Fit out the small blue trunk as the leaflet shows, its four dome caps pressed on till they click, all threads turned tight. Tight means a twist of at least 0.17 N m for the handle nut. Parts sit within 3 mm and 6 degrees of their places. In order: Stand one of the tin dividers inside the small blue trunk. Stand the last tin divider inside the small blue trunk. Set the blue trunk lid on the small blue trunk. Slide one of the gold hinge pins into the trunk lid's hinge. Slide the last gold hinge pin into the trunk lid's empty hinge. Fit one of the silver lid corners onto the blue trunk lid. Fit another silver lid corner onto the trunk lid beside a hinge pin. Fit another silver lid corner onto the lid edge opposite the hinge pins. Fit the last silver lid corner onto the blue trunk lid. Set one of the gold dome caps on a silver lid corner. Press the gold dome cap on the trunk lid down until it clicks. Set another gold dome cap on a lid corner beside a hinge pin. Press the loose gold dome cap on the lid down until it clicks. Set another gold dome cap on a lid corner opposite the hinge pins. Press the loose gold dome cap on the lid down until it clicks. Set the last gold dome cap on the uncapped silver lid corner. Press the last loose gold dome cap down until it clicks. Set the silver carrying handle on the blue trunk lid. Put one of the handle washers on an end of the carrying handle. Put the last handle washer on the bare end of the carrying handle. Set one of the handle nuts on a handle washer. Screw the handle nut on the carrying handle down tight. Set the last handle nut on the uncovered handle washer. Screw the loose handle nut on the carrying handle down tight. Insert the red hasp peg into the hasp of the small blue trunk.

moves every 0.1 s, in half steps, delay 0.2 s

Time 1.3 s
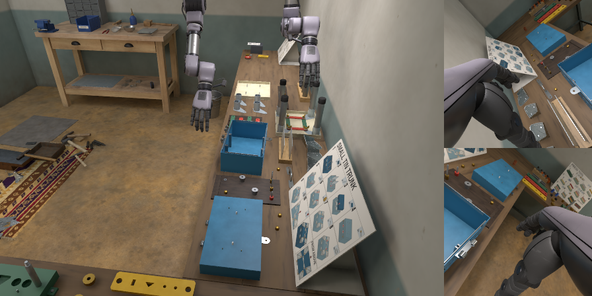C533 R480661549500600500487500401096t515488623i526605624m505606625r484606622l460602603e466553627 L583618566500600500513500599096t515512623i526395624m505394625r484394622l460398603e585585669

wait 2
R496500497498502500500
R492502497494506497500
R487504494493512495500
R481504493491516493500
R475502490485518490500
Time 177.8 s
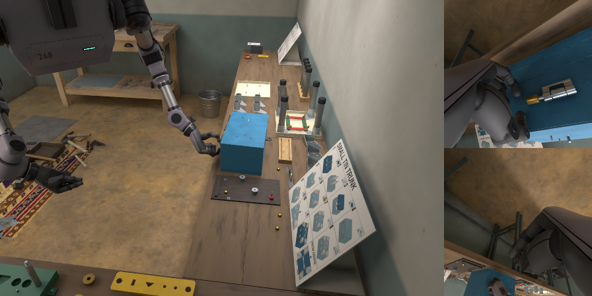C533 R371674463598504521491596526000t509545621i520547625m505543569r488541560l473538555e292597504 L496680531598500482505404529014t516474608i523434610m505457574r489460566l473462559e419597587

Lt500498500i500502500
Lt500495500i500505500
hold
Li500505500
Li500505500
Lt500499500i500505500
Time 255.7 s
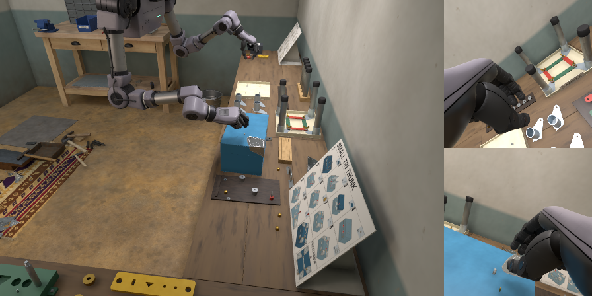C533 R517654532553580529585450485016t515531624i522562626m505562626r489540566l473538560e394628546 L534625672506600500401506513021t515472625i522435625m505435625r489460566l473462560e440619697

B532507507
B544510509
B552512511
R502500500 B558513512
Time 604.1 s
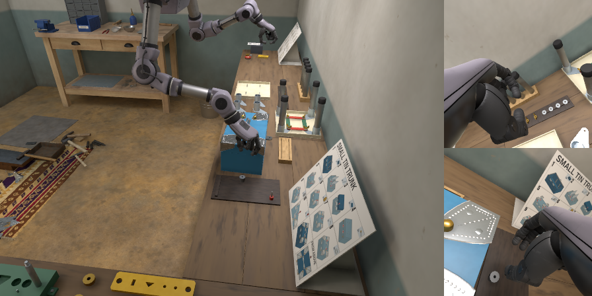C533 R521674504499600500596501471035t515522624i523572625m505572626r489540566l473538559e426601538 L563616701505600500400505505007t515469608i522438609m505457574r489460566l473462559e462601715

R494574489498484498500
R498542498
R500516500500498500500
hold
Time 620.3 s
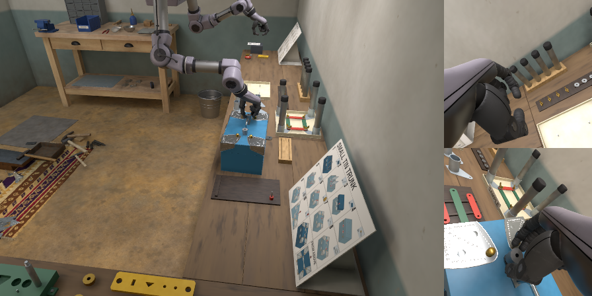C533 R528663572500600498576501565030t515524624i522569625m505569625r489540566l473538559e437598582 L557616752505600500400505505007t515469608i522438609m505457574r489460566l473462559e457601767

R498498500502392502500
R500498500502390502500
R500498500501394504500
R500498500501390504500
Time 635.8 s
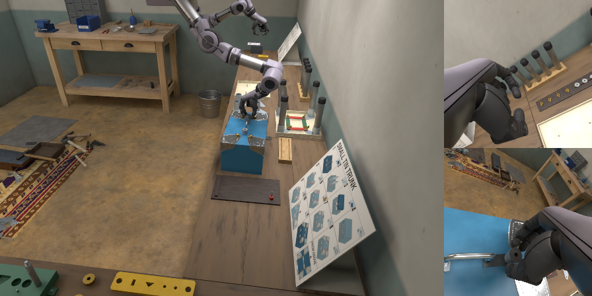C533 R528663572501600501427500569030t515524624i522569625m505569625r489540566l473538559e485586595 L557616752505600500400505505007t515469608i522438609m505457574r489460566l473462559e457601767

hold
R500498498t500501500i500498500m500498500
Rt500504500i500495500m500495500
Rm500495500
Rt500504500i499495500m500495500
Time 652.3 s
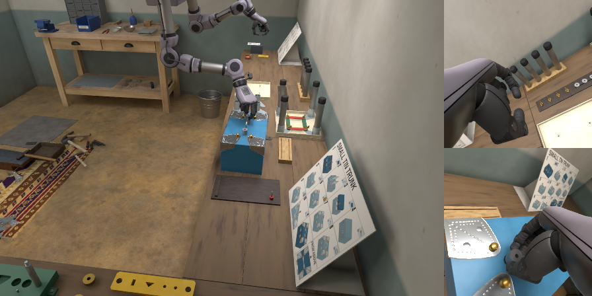C533 R528663571499600500543500410017t515528624i522559625m505560626r488543556l472540550e441608618 L557616752505600500400505505007t515469608i522438609m505457574r489460566l473462559e457601767

hold
hold
Rt501507498i500496499m500495498
R501498504t500499500i500499500m500499500
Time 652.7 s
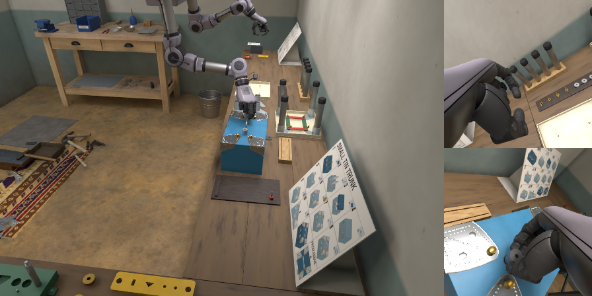C533 R528663571499600499534499406017t515528624i522560625m505560626r488543556l472540550e442608619 L557616752505600500400505505007t515469608i522438609m505457574r489460566l473462559e457601767

Ri500501500m500501500
hold
Rt500499500i500501499m500500499
R500498502500496500500m500500499
R500498502500478500500t500495500i500505500m500504499
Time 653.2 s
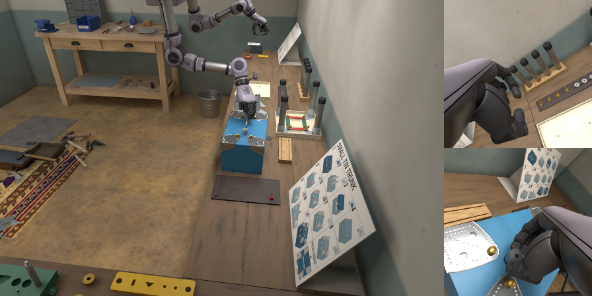C533 R528663572499600499534499406021t515527624i522562625m505562626r488543556l472540550e442608619 L557616752505600500400505505007t515469608i522438609m505457574r489460566l473462559e457601767

R500500500500454502500t500496500i501508500m500508499r500498505l500499504
R498502500500426502500t500498500i501506500r500499505
R500500500500406500500t500501500m500503500r500499505l500499504
R498500500502394500500t500502500r500499505l500499504
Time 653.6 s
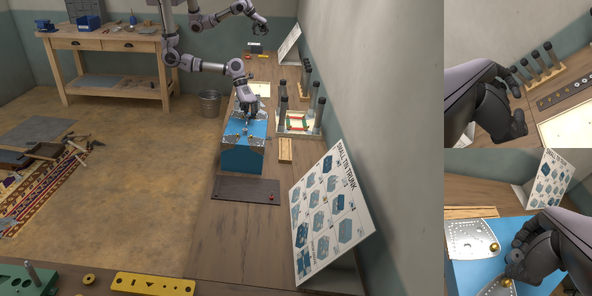C533 R529663572498600499562500422031t515523624i522569625m505569625r488542559l472539553e436608615 L557616752505600500400505505007t515469608i522438609m505457574r489460566l473462559e457601767

R500498500502390500500r500499505l500499504
R500498500502390498500r500499504l500499504
R500498500502394498500
R498498500502394500500
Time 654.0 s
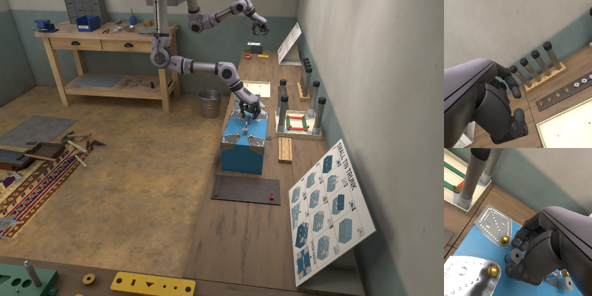C533 R528663572499600498600501491030t515525624i522569625m505569625r489541565l473538558e428605598 L557616752505600500400505505007t515469608i522438609m505457574r489460566l473462559e457601767

R498498500502392500500
R500498500502392502500
R500498500502394502500
R500496498504394501500
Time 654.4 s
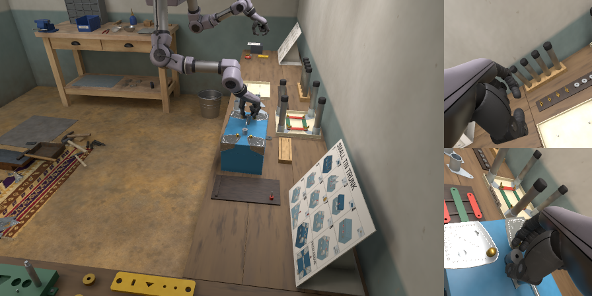C533 R528663572501600497576501565030t515525624i522569625m505569625r489540566l473538559e437598583 L557616752505600500400505505007t515469608i522438609m505457574r489460566l473462559e457601767

R498498498503394504500
R500498500502392502500
R500498500500394502500
R498498500501392504500
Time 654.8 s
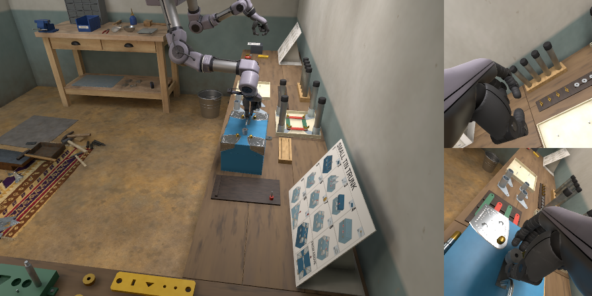C533 R528663572502600499506501600030t515525624i522569625m505569625r489540566l473538559e460594583 L557616752505600500400505505007t515469608i522438609m505457574r489460566l473462559e457601767

R498498500499394504500
R500498502499414504500
R498500502499438504500
R500500500499464504500
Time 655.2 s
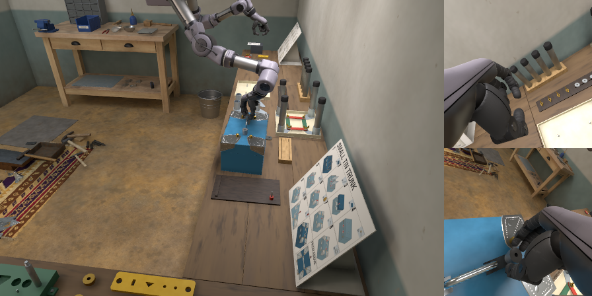C533 R528663572502600501438501578030t515525624i522569625m505569625r489540566l473538559e481587593 L557616752505600500400505505007t515469608i522438609m505457574r489460566l473462559e457601767

R500500500498488502500
hold
hold
Rt500501500i500499500m500499500
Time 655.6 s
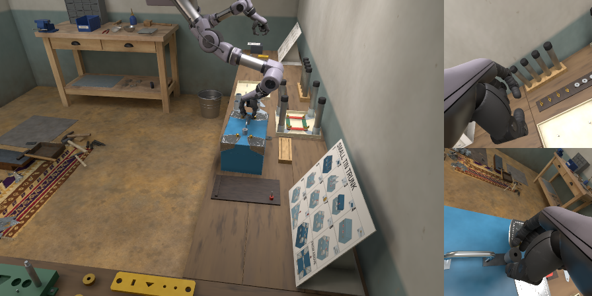C533 R527663572501600501426500568030t515525624i522569625m505569625r489540566l473538559e485585595 L557616752505600500400505505007t515469608i522438609m505457574r489460566l473462559e457601767

R498498498t500504500i500496500m500495500
Rt500504500
Rt500504500i500496500m500495500
R500502500t500499500i500496500m500495500
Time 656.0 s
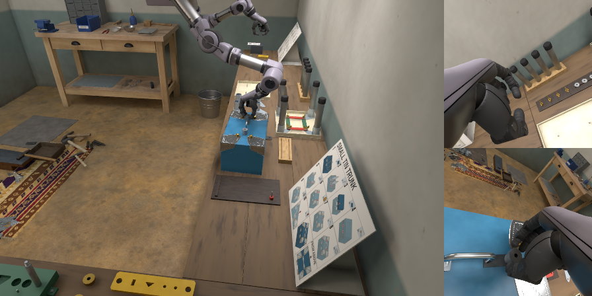C533 R527663572501600500426500568024t515527624i522566625m505565625r489540566l473538559e485586595 L557616752505600500400505505007t515469608i522438609m505457574r489460566l473462559e457601767

Ri500496500m500495500
Ri500496500m500495500
R500500500500504500500i500496500m500499500
R500500500500522500500i500498500m500501500
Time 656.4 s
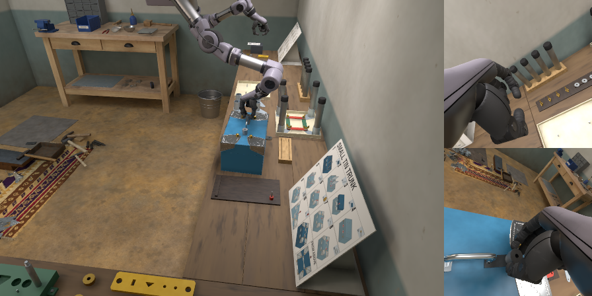C533 R527663572501600501426500568021t515525624i522562625m505560625r489540566l473538559e485586595 L557616752505600500400505505007t515469608i522438609m505457574r489460566l473462559e457601767

R500500500500546500500t501506499m500498499
R500500500500574500500t501511498i500496499m500495498r500500497l500500498
R500500500500596498500t502516496i500494498m500492497
R500500500500608498500t502517496i499492497m500492497r500500497l500500497
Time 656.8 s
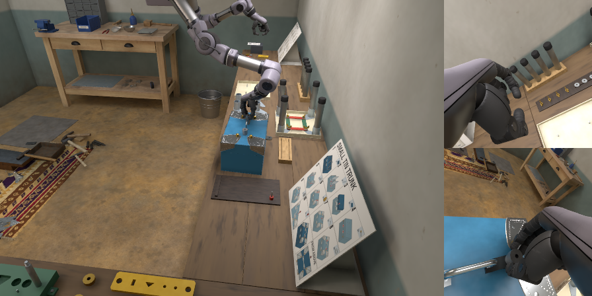C533 R527663572501600500452500588019t514527624i522561626m505560625r489540565l473538559e478588591 L557616752505600500400505505007t515469608i522438609m505457574r489460566l473462559e457601767

R498500500502608500500r500500497
R498500500502608498500t503516495l500500498
R498500500502608498500m500492496r500500497l500500498
R498500500502610498500r500501497l500500498
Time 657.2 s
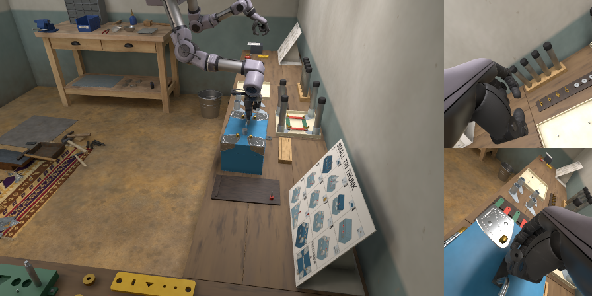C533 R528663572500600498529502596017t514528624i522561625m505559625r489540561l473538556e454595582 L557616752505600499400505505007t515469608i522438609m505457574r489460566l473462559e457601767

R498500500500608498500
R498500502500608498500t503515496i499491497r500501497l500501498
R498500502500608498500
R498500502500608498500
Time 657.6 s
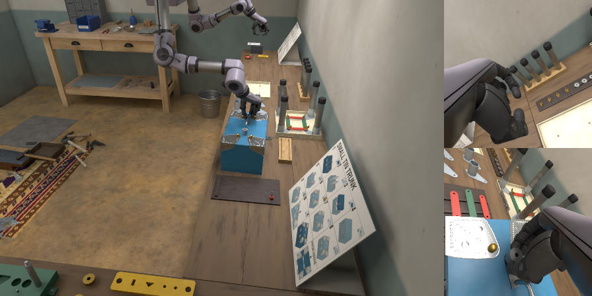C533 R528663572499600499589502545017t514529624i522561625m505560625r488541558l473538554e433600585 L557616752505600499400505505007t515469608i522438609m505457574r489460566l473462559e457601767

R498500502498608498500r500501499l500501498
R500500502498608498500
R500500502498608498500
R500500502498608500500
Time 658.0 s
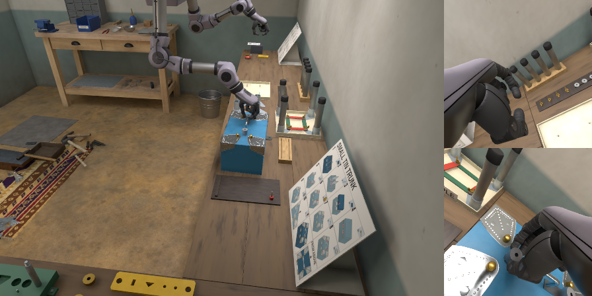C533 R528663572499600500594501467017t515529624i522561625m505560625r488542556l472540551e428606603 L557616752505600500400505505007t515469608i522438609m505457574r489460566l473462559e457601767

R500500502498606500500
R500500502496586501500
R500498502496562501500
R500498502498536500500
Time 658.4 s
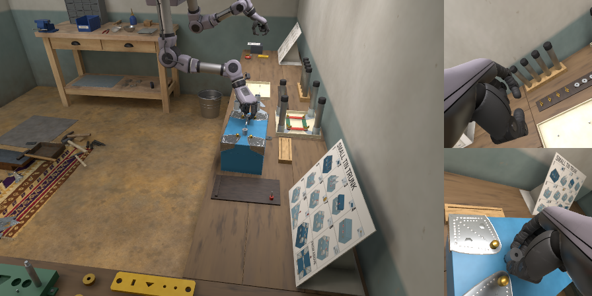C533 R528663571499600500548500412017t515529624i522561625m505559625r488543556l472540551e438608617 L557616752505600500400505505007t515469608i522438609m505457574r489460566l473462559e457601767

hold
hold
Rt501511497i499493498m500494498
Rt500504499i500498499m500498499
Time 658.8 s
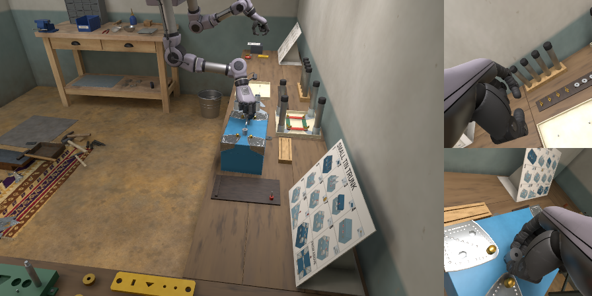C533 R528663571499600499533500406017t515529624i522561625m505559625r488543556l472540551e442608619 L557616752505600500400505505007t515469608i522438609m505457574r489460566l473462559e457601767

Rt500499500i500501500m500501500
hold
Rt500499500
Rt500499500i500501500m500501500
Rt500497500i500503500m500503500
Rt501496500i501506500m500508499r500499503l500499502
Rm500509499r500498506l500499504
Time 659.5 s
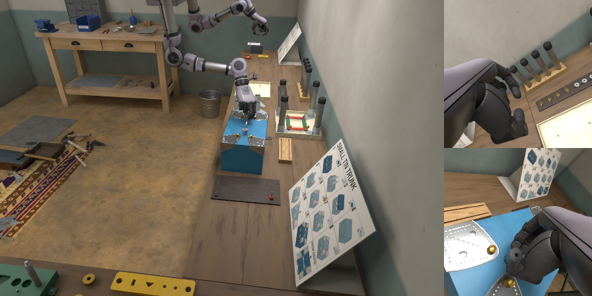C533 R528663572499600499533500406022t514526624i522564626m505562625r488543556l472540551e442608619 L557616752505600500400505505007t515469608i522438609m505457574r489460566l473462559e457601767

Rt500499500i500503500m500508500r500498506l500499504
Rt500501500r500499506l500499505
R500498500m500500501r500500504l500499504
Rm500497500r500500503l500499503
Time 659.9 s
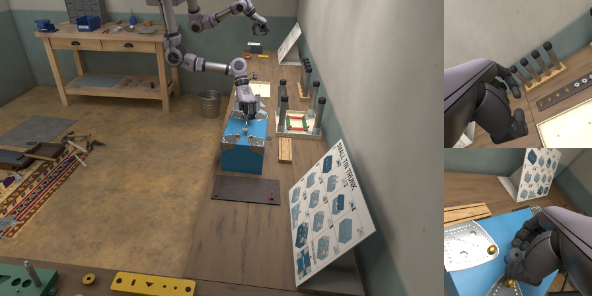C533 R528663572499600499533500406032t515524624i522569626m505572625r489540563l473538556e442608619 L557616752505600500400505505007t515469608i522438609m505457574r489460566l473462559e457601767

Rm500497500l500500502
R500500500500496502500l500500501
R500500500500480502500
R500498500500458500500
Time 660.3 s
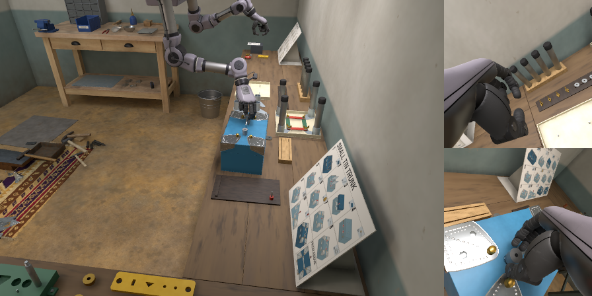C533 R528663572499600499535500406030t515524624i522569626m505569625r489540566l473538559e442608619 L557616752505600500400505505007t515469608i522438609m505457574r489460566l473462559e457601767

R498500500500430500500
R498500500500410500500
R498500500502400500500
R500500500502400500500
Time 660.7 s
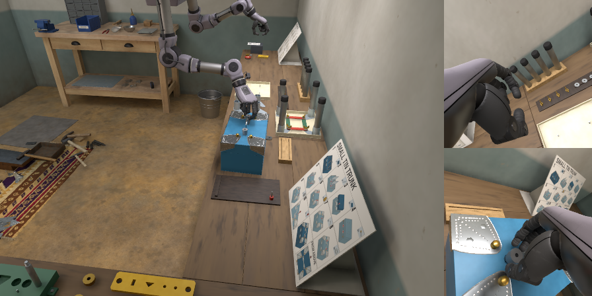C533 R528663572498600498574500433030t515524624i522569626m505569625r489540566l473538559e433608613 L557616752505600500400505505007t515469608i522438609m505457574r489460566l473462559e457601767

R500498500502400498500
R500498500502398498500
R498498500502400500500
R498498500502404500500
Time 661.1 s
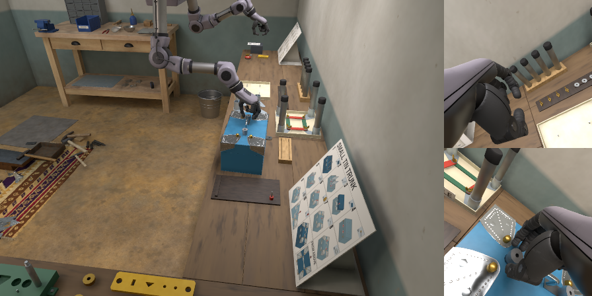C533 R528663572499600498600501502030t515524624i522569626m505569625r489540566l473538559e428604595 L557616752505600500400505505007t515469608i522438609m505457574r489460566l473462559e457601767

R500498500504420499500
R500500500504442499500
R500502500502468500500
hold
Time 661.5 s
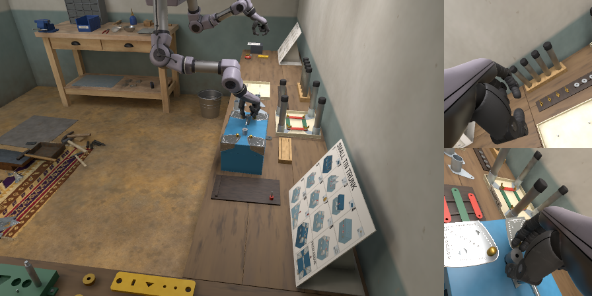C533 R528663572501600498582500557030t515524624i522569626m505569625r489540566l473538559e434599583 L557616752505600500400505505007t515469608i522438609m505457574r489460566l473462559e457601767

hold
hold
hold
hold
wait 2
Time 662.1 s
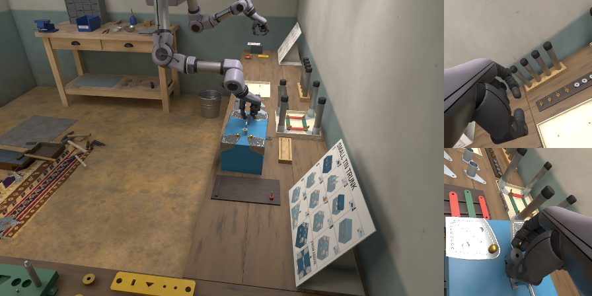C533 R528663572501600499579500561030t515524624i522569626m505569625r489540566l473538559e435598582 L557616752505600500400505505007t515469608i522438609m505457574r489460566l473462559e457601767

hold
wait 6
R502500498t500502500i500496500m500497500
R504500497t500504500i499494500m500495500
Ri499494500m500495500
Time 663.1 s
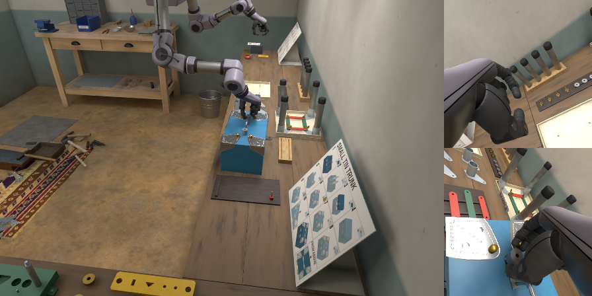C533 R528663572501600499579500561029t515525624i522568626m505568625r489540566l473538559e436598582 L557616752505600500400505505007t515469608i522438609m505457574r489460566l473462559e457601767

Rt500504500i499494500m500495500
Rt500499500i499494500m500495500
Ri500499499m500495500
Rm500495500
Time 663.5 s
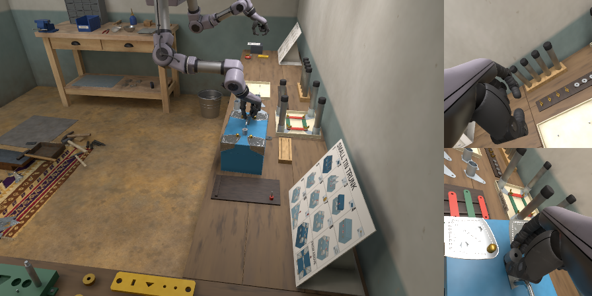C533 R528663572501600499579500561020t515527624i522562626m505562625r489540566l473538559e436598582 L557616752505600500400505505007t515469608i522438609m505457574r489460566l473462559e457601767

R498500498500504502500i500500499m500495500
R500500500500520502500t500506499i500494499m500498499
R500502500500542500500t501512497i499491498m500496497r500500497l500500498
R498502500498568500500t501517495i499489497m500494496
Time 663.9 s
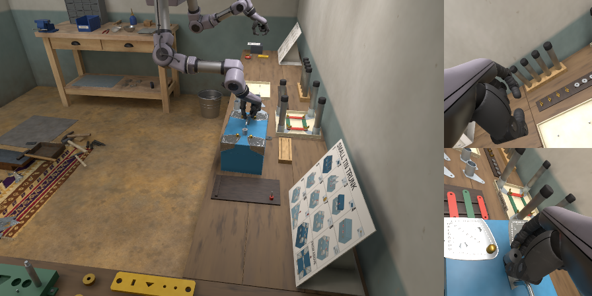C533 R528663572500600499583500556019t515526624i522562625m505558626r489540566l473538559e435599583 L557616752505600500400505505007t515469608i522438609m505457574r489460566l473462559e457601767

R498502500498590500500t503517495r500500497l500500497
R498502500500600500500t503516496m500494497r500500497
R500500500498600500500i499490497l500500498
R500500502498600500500t504515496r500500497l500500498
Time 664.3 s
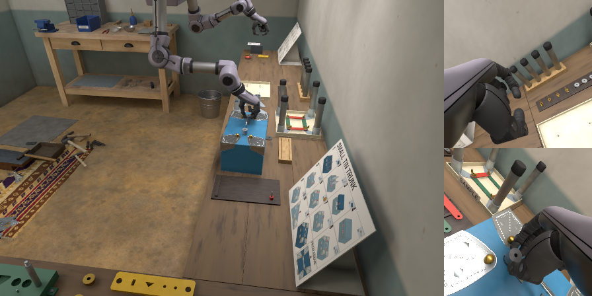C533 R528663571499600499600501498016t514529624i522561625m505558625r489540562l473538556e428604595 L557616752505600500400505505007t515469608i522438609m505457574r489460566l473462559e457601767

R500502502498600500500r500501497l500500498
R500502502496602501500
R502500502496600501500r500501498l500501498
R502500502498578500500
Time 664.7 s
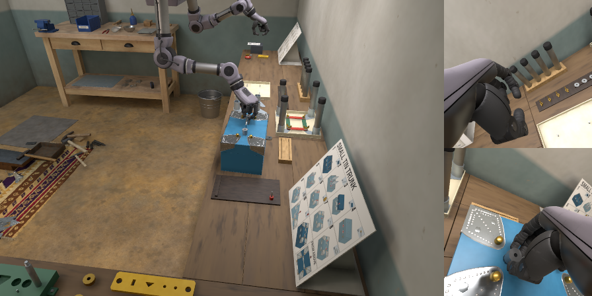C533 R528663571498600500571501430016t514529624i522561626m505558624r488541558l473538554e434608612 L557616752505600500400505505007t515469608i522438609m505457574r489460566l473462559e457601767

R502500502498558500500r500501498l500501498
R502500502498532500500
hold
Rt505516496i499489497m500494498r500501500l500501499
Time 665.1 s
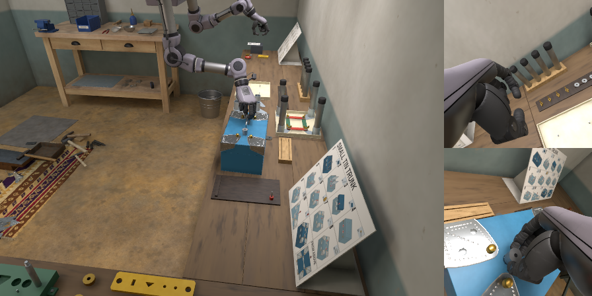C533 R528663571498600500535500406016t513529624i522561626m505558624r488542556l473539552e442608618 L557616752505600500400505505007t515469608i522438609m505457574r489460566l473462559e457601767

hold
Rt504512497i499492497m500496498
Rt501504499i500497499m500499499
R502500502t500500499i500501500m500501500r500499500l500499501
Rt500499500
Ri500501500m500501500
Rt501499500
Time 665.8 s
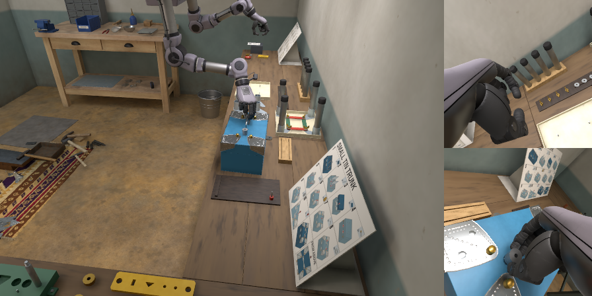C533 R528663571498600499534500406019t513526624i522562626m505560625r488542556l473539552e442608618 L557616752505600500400505505007t515469608i522438609m505457574r489460566l473462559e457601767

Rt501498500i500503500m500503500
Rt501495500i501507500m500508500r500499503l500499502
Rt501496500m500510499r500499505l500499505
Rt501499500m500507500r500499505
Rt501502500m500502500r500499506l500500505
